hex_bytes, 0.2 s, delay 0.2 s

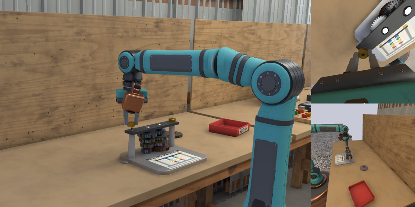R -80 367 1460, 0 100 0, 97 0 25, 28. Camera 525, 1 20 98, 100 -3 0

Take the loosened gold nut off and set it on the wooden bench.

66F6DE7FE7FF805C76FF2
